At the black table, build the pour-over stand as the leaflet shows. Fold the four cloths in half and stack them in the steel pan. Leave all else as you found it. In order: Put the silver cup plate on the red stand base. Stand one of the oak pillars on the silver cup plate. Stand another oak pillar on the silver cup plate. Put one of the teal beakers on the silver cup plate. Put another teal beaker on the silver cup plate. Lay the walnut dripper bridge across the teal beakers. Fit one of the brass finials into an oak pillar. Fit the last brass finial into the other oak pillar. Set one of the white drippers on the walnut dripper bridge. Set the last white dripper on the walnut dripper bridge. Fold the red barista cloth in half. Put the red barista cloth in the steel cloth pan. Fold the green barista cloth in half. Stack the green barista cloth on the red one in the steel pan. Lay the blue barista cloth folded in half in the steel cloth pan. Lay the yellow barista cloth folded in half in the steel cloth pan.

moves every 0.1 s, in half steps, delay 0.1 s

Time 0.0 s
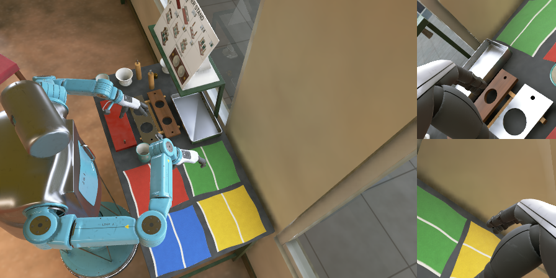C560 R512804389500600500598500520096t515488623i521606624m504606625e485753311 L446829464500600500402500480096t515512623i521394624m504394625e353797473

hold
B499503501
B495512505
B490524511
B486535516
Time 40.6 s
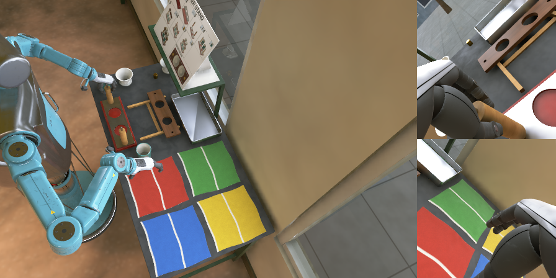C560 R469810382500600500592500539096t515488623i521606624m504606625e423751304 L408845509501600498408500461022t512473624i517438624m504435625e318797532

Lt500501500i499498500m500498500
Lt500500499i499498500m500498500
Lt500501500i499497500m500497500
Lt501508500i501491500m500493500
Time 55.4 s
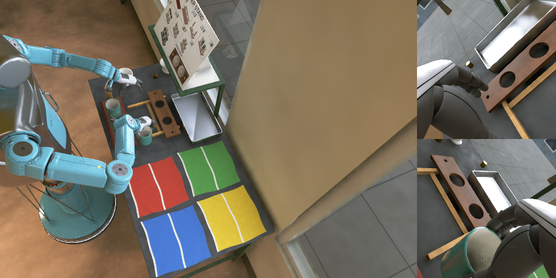C560 R459842451500600499567501574061t515509624i521585626m504586625e449774362 L439838505500600500408500461091t515506625i522400626m504401625e350804523

R467500559e494506559 L564518536
R463500554e491506557 L559516532499498498500
R460500551e487508552 L549514528
R450500541e485512545 L536510522
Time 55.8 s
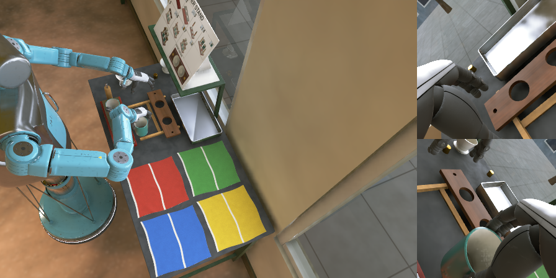C560 R451843465500600499567501574061t515509624i521585626m504586625e447777377 L454842513500600500408500460091t515506625i522400626m504401625e361801520

R442502529e486514536 L526506515
R438502510e490516520 L514504506
R436502496e490516509
R434502485e490516503
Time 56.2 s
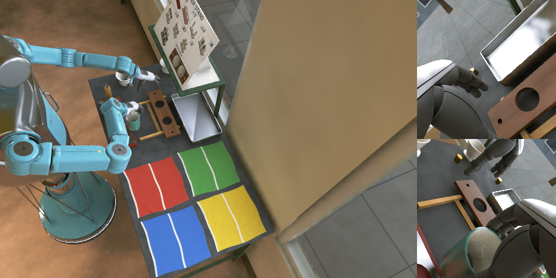C560 R441843470500600499567501574061t515509624i521585626m504586625e445779382 L459843516500600500408500460091t515506625i522400626m504401625e364800519

R436506485e490516503 L498500501
R445514486e490518503
R461520489
R479522494
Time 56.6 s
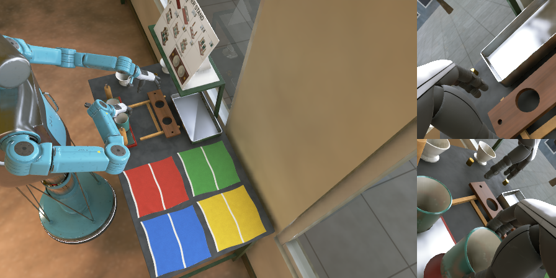C560 R428845467500600500567500574061t515509624i521585626m504586625e443783383 L459843516500600500408500460091t515506625i522400626m504401625e364800519

R491522499
hold
R500504500
hold
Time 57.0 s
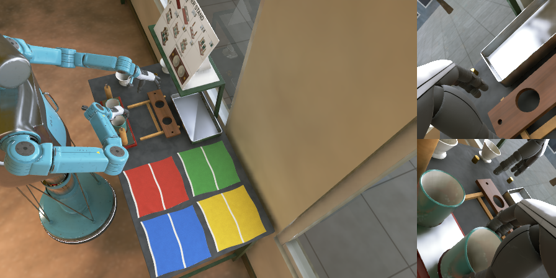C560 R425849466500600500567500574061t515509624i521585626m504586625e441785383 L459843516500600500408500460091t515506625i522400626m504401625e364800519

hold
R500500500
R502502499
R503506501
R500510500
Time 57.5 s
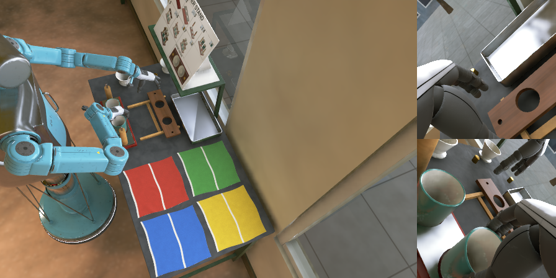C560 R425849466500600500567501574061t515509624i521585626m504586625e441786383 L459843516500600500408500460091t515506625i522400626m504401625e364800519

R498510501
R500510500
R500510500
R500508500
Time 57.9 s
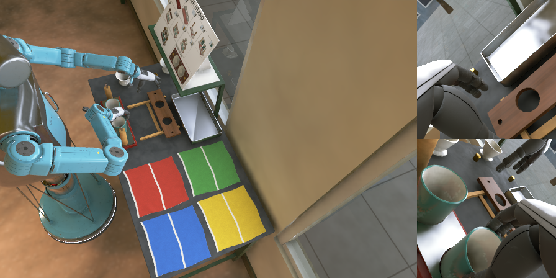C560 R425852466500600499567501574061t515509624i521585626m504586625e440787383 L459843516500600500408500460091t515506625i522400626m504401625e364800519

R500504500
R500504500
hold
hold
R500500500
hold
R500500500
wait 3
Rt501515499i499491500m501494500
Rt500503500i500498500m500499500
Rt500499500i500501500m500501500
Rt500499500i500502500m500501500
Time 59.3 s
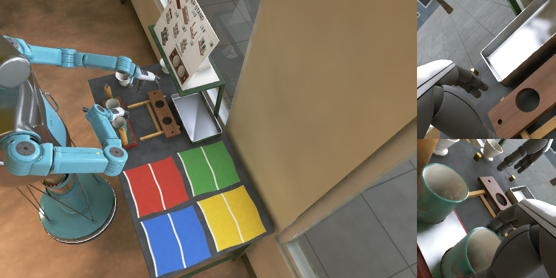C560 R425852466500600500567501574065t515507624i521586626m504587625e440787383 L459843516500600500408500460091t515506625i522400626m504401625e364800519

Rt500499500i500502500m500502500
Rt500498500i500503500m500503500
Rt500492500i500507500m500507500
Rt500489500i500510500m500510500
Rt500492500i500507500m500507500
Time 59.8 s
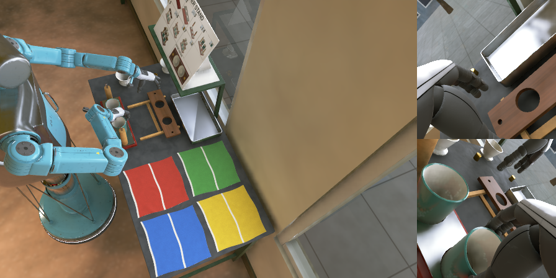C560 R425852466500600499567501574075t515502624i521592626m504592626e440787383 L459843516500600500408500460091t515506625i522400626m504401625e364800519

hold
hold
hold
R500482500
R499462498
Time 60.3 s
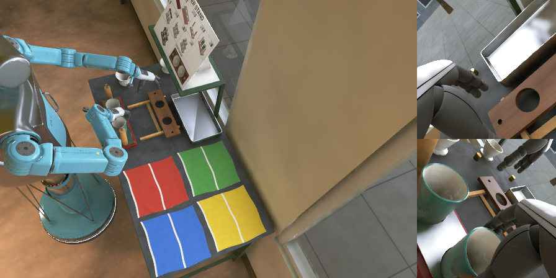C560 R425851466500600499567501574087t515496624i521597626m504597625e440787383 L459843516500600500408500460091t515506625i522400626m504401625e364800519

R500444500
R500432500
R500420500e518460505
R501416497e520454504
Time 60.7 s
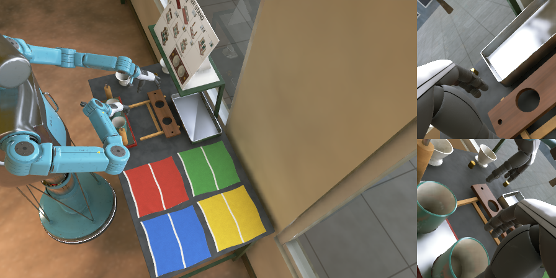C560 R425839466500600500567500574087t515496624i521597626m504597625e443783383 L459843516500600500408500460091t515506625i522400626m504401625e364800519

R510422484500502500500e522458489
R519434467500504500500e522464472
R529458447500506500500e521474449
R537480431500506500500e519482429
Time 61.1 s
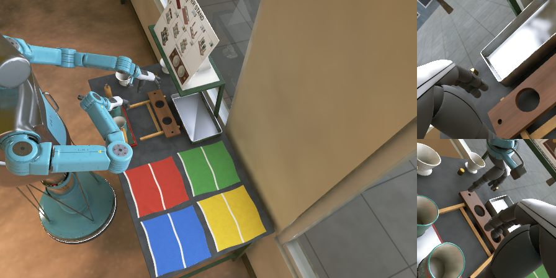C560 R429823460500600500569500573087t515496624i521597626m504597625e448773377 L458843516500600500408500460091t515506625i522400626m504401625e364800519

R541490424500508500500
R542492423498508501500 L502500499
R541492424498508501500 L510504491
R541492424500506500500 L517508482
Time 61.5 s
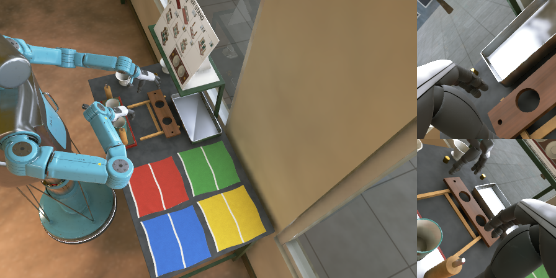C560 R436822446500600500572500569087t515496624i521597626m504597625e450771364 L459843516500600500409500460091t515506625i522400626m504401625e364800519

R542492421500508500500e494476409 L529510472
R542492421500508500500 L536512467
R542492423498508501500 L543514463t500496501i499503501m500501500
R541492424498508501500 L544518461t500499500i500501500m501500500
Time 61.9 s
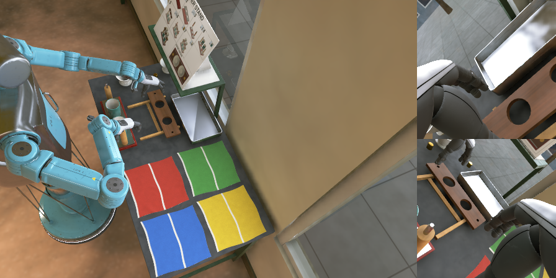C560 R445820430500600500576500565087t515496624i521597626m504597625e449767345 L465845510500600500409500460090t515506625i521400626m504401625e369800515

R541492424500508500500 L543518459t500496501i500503501m500502500
R542492423500508500500 L543520459t500489502i500507501m500504500
R542490423500506500500 L540528462t500483502i499511501m500507500
R541490424500506500500 L534536468500498500500m500505500
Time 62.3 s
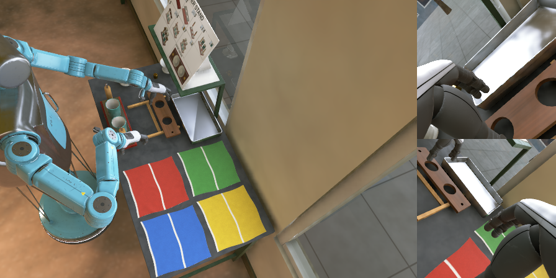C560 R454818411500600500579500561087t515496624i521597626m504597625e440762323 L475851501500600500408500460073t515495627i521409627m504405625e381798503

R541492424500508500500e455470433 L519542481t500511498i500492499m500496500
R541492424498508501500e456468441 L508542491t500516497i501489498
R537492433498508501500 L502536499
R530494444500506500500 L501526502
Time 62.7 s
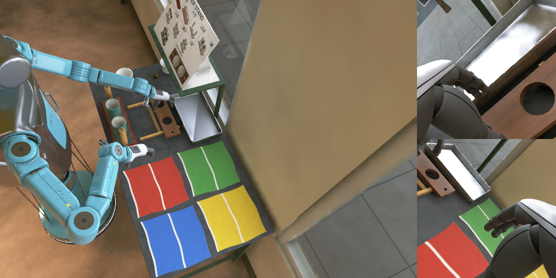C560 R463816396499600500583501556087t515496624i521597626m504597625e431756310 L478859498500600500409500459087t515504625i521402625m504402625e384798497

R524496457 L500514500i500499500
R517496469500502500500
R510498484
hold
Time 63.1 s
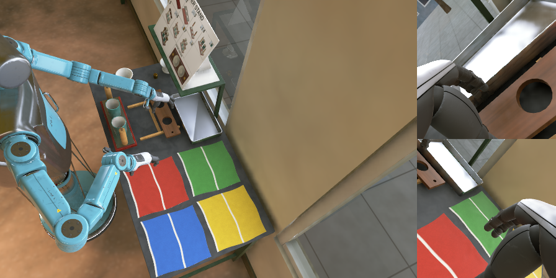C560 R466815389499600500584500555087t515496624i521597626m504597625e426755306 L478861498500600500409500459090t515506624i521401625m504401625e384798497

hold
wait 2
L500504500
L500510500
L500512500
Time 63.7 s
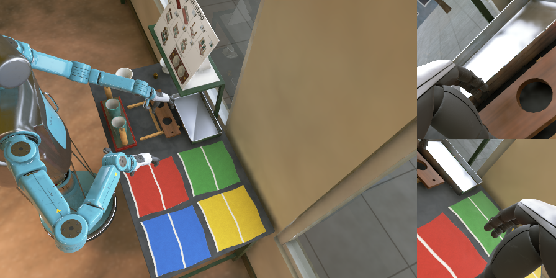C560 R466815389499600500584501555087t515496624i521597626m504597625e426754306 L478861498500600500409500459090t515506624i521401625m504401625e384798497

L500512500
L500512500
L500512500
L500510500501500497500
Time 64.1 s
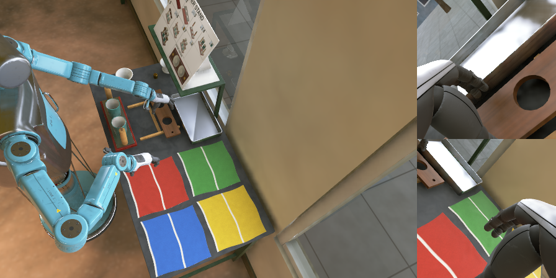C560 R466815389499600500584501555087t515496624i521597626m504597625e426754306 L478864498500600500409500459090t515506624i521401625m504401625e385798495

L500512500
L500512500
L502512499
L500512500
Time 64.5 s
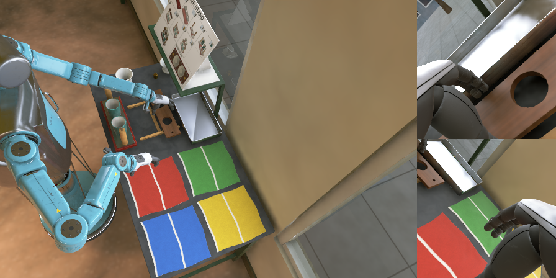C560 R466815389499600500584501555087t515496624i521597626m504597625e426754306 L478866498501600500409501459090t515506624i521401625m504401625e385798494

L500512500
L500512500
L500510500
L500510500
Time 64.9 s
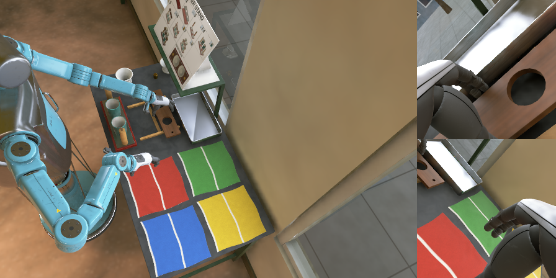C560 R466815389499600500584501555087t515496624i521597626m504597625e426754306 L478869498501600500409501459090t515506624i521401625m504401625e386797492

hold
hold
hold
Lt500496500i500503500m500503500
Lt500494500i500505500m500505500
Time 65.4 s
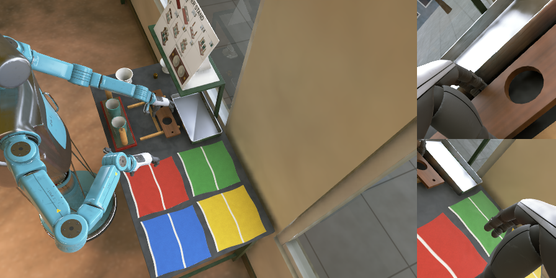C560 R466815389499600500584501555087t515496624i521597626m504597625e426754306 L478870498501600500409501459090t515506624i521401625m504401625e386797492

hold
Lt500495500i500504500m500505500
Lt500495500i500505500m500505500
Lt500499500i499500500m500500499
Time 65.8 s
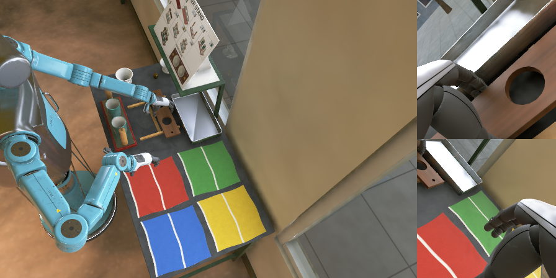C560 R466815389499600500584501555087t515496624i521597626m504597625e426754306 L478870498501600500409501459077t515499624i521407625m504407625e386797492

Lt500482501i500510501m500505500
Lt501465497i499520500m500510499
Lt503455493i500529499m500515499
Lm500515499
Lt503457492i499530498m500517499
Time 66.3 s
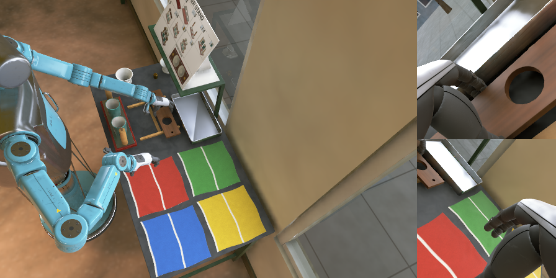C560 R466815389499600500584501555087t515496624i521597626m504597625e426754306 L478870498501600500409501459074t515496625i521408626m504407625e386797492

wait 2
L500488500
L500474500
L500460500
L496450499
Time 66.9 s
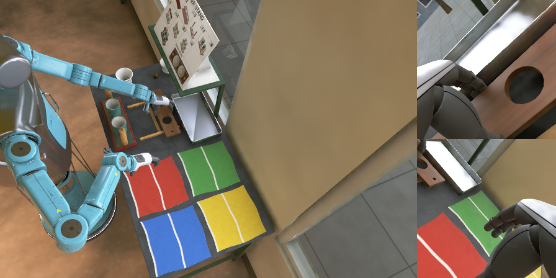C560 R466815389499600500584501555087t515496624i521597626m504597625e426754306 L478867498501600500409501459073t515496625i521408626m504407625e385798494

L489442497
L481440493e476506537
L474444492500502500500
L467450490
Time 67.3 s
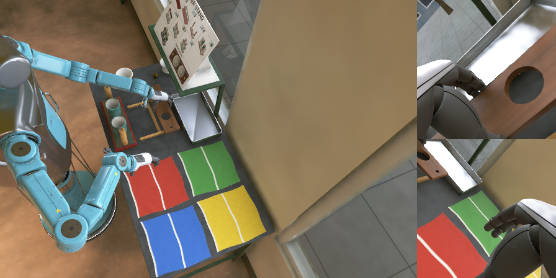C560 R466815389499600500584501555087t515496624i521597626m504597625e426754306 L476856497501600500409501459073t515496625i521408626m504407625e381800500

L463452489
L460450488
L460452488
L460452488
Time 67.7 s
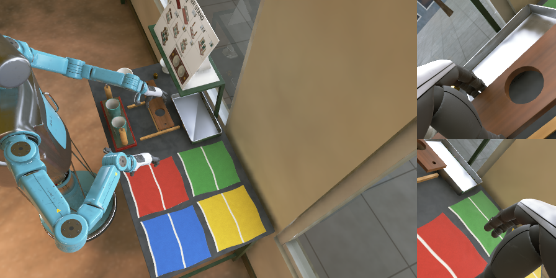C560 R466815389499600500584501555087t515496624i521597626m504597625e426754306 L467844495501600501409502460073t515496625i521408626m504407625e373802507

L461452489
L462452487
L460452488500502500500
L460454488t501457492
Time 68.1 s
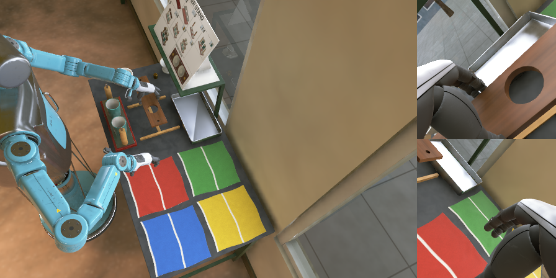C560 R466815389499600500584501555087t515496624i521597626m504597625e426754306 L459835492502600501408502460073t515496625i521408626m504407625e369803511

L458456488
L453462484
L448474481
L443484480e475506514
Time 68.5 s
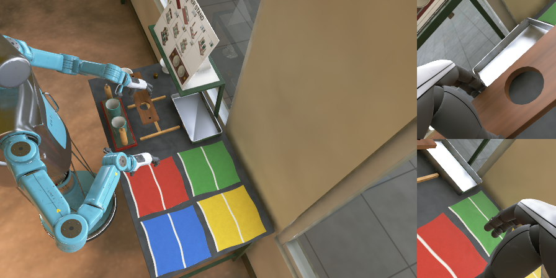C560 R466815389499600500584501555087t515496624i521597626m504597625e426754306 L451827490502600501408502460074t514496625i521408626m504407625e366804513

L443490480
L441496479
L441500479
L441502479
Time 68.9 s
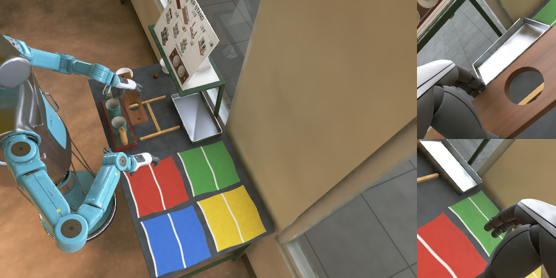C560 R466815389499600500584501555087t515496624i521597626m504597625e426754306 L439824486502600501408502460074t514496625i521408626m504407625e360806515

L441502479
L443502479
L450502481
L457504484
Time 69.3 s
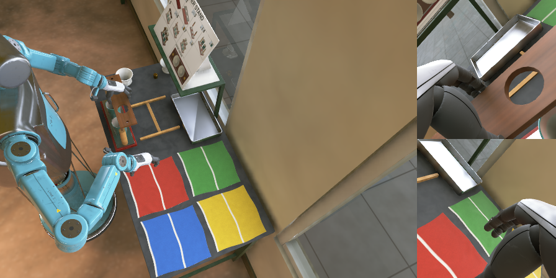C560 R466815389499600500584501555087t515496624i521597626m504597625e426754306 L426825482502600501408502460074t514496625i521408626m504407625e353809515

L472510490
L486514496
L496510499
hold
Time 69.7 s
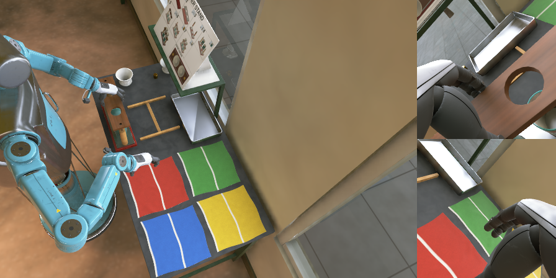C560 R466815389499600500584501555087t515496624i521597626m504597625e426754306 L420827479502600501408502460074t514496625i521408626m504407625e349811515

hold
hold
L502502499
L502504499
L501508497501500502500
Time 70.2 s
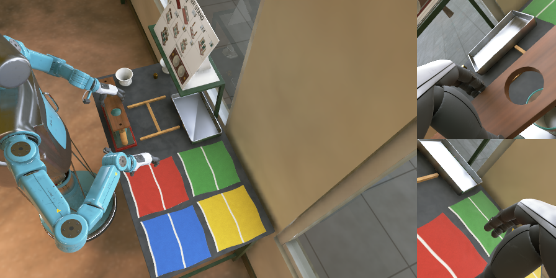C560 R466815389499600500584501555087t515496624i521597626m504597625e426754306 L420828479502600501408502460074t514496625i521408626m504407625e348811515

L501510497
L499510498
L500510500
L500510500
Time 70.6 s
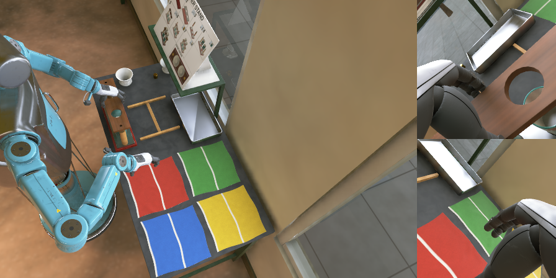C560 R466815389499600500584501555087t515496624i521597626m504597625e426754306 L420830479501600501408501460074t514496625i521408626m504407625e348811515

L500512500t503457492
L500512500
L500510500
L500510500
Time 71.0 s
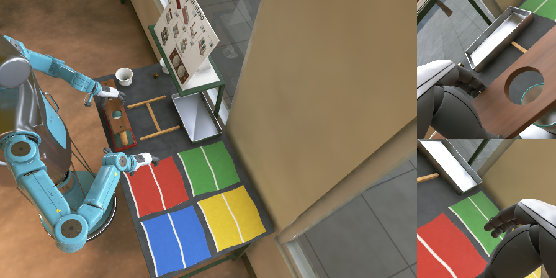C560 R466815389499600500584501555087t515496624i521597626m504597625e426754306 L420832479501600501408501460073t514496625i521408626m504407625e347811515

L500510500
L500512500
L500512500e494496506
L500510500e494496506
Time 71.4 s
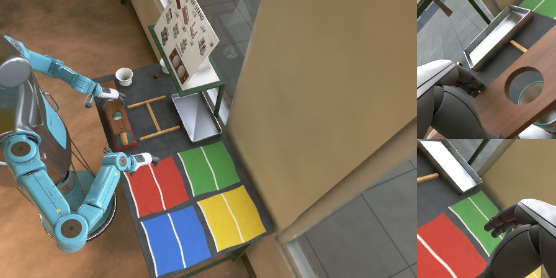C560 R466815389499600500584501555087t515496624i521597626m504597625e426754306 L420835479501600501408501460073t514496625i521408626m504407625e345812514

L500508500e495498504
L500508500e496502501
L500506500
L500504500
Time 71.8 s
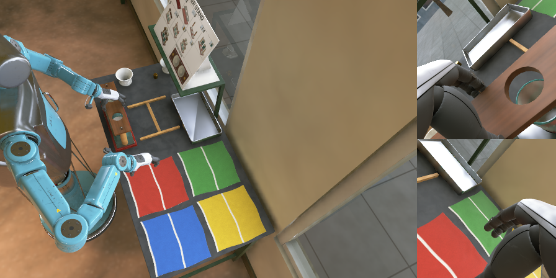C560 R466816389499600500584501555087t515496624i521597626m504597625e426754306 L420837479501600501408501460074t514496625i521408626m504407625e344811515

hold
hold
L500500500
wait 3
Lt502473498i500518500m500510499
Lt500495500i500503500m500502500
Lt500501500i500499500m500499500
Lt500501500i500498500m500498500
Lt500501500i500498500m500498500
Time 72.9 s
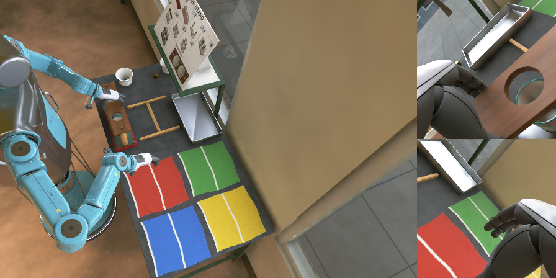C560 R466815389499600500584501555087t515496624i521597626m504597625e426754306 L420837479501600501408501460078t514499624i521406625m504406625e344811515

Lt500501500i500498500m500498500
Lt500509499i500495500m500493500
Lt500508500i500494500
Lm500497500
Lt501501500i501500500
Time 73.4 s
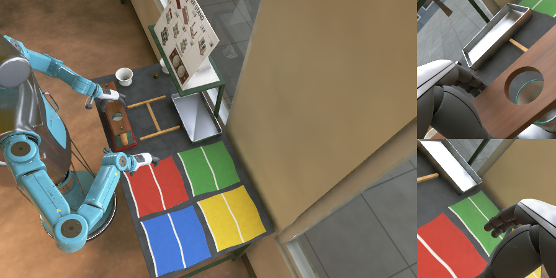C560 R466815389499600500584501555087t515496624i521597626m504597625e426754306 L420837479501600501408501460091t514506624i521400625m504399626e344811515

Li500502500
Li500501500
hold
hold
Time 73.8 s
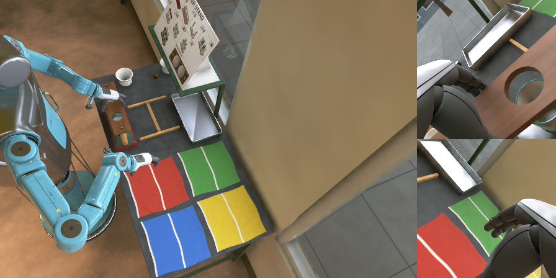C560 R466815389499600500584501555087t515496624i521597626m504597625e426754306 L420837479501600501408501460092t515507624i521400626m504399625e344811515

L500484500
L501468502t500499500m501500500
L503452510497498499500i500501500m501501500
L509444520497494499500t500497500i500502500m500502500
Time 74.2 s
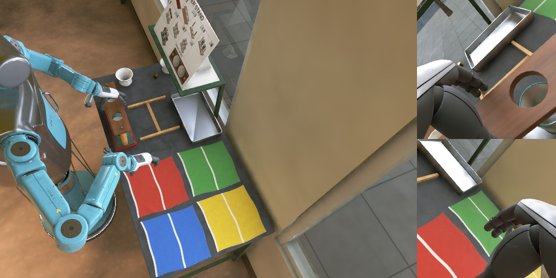C560 R466815389499600500584501555087t515496624i521597626m504597625e426754306 L420831480501600500408501460091t515506624i521400626m504399625e347811516

L520454544495486497500t500495501i500502501m500501500
L529472564492478496500t500485502i500508502m500505500
L533488577492474494500t500498500i500503500
L534494579491474492500t500499499i500501499m500505500
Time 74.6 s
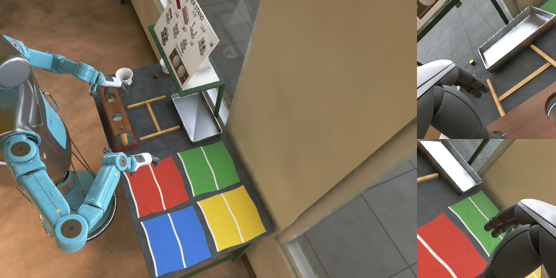C560 R466815389499600500584501555087t515496624i521597626m504597625e426754306 L425824489503600496414501450078t515497626i521405627m504403625e349809518

L534496579491474492500m500504500
L536498579492474494500t500498499i500501499m500505500e499486517
L536498579492474494500i500503500e505486515
L534500579491472492500t500496500i500504500m500505500e506490511
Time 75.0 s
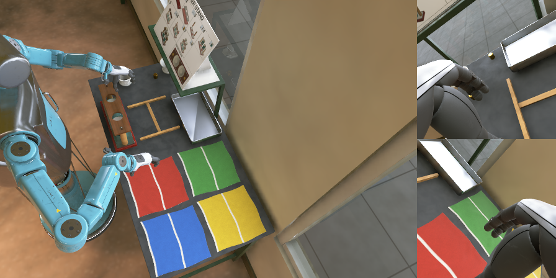C560 R466815389499600500584500555087t515496624i521597626m504597625e426754306 L434823508510599490426501433074t515497624i521406626m504409625e348805522

L531508578493474492500i500504500
L531516578496476493500t500495500i500504500m500504500
L531522576498478492500i500504500m500503500
L530526574497478490500t500495500i500504500m500504500
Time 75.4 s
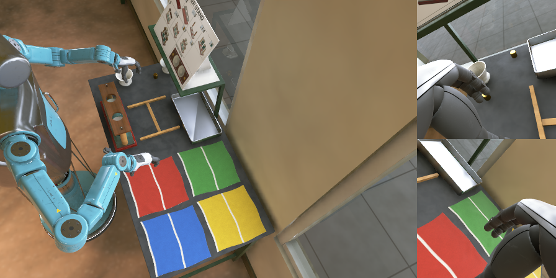C560 R466815389499600500584501555087t515496624i521597626m504597625e426754306 L441826524516598488439500421065t515493624i521411626m504414625e349804523

L530528572497478490500i500504500
L528530573498478492500t500496500i500504500m500504500
L528530575498478492500i500504500m500503500
L530530574496476493500t500496500i500504500m500505500
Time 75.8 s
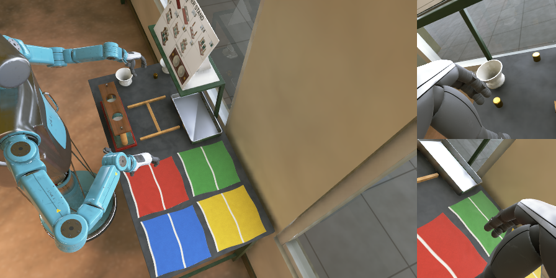C560 R466815389499600500584501555087t515496624i521597626m504597625e426754306 L446832537523597488451501413057t515489624i521416626m504417626e351804522

L530528574498476492500i500504500
L529528570498478492500t500494500i500503500
L525524563498482492500t501481497i500512498m500506498
L522522554498484494500t500498500i500504500m500502500
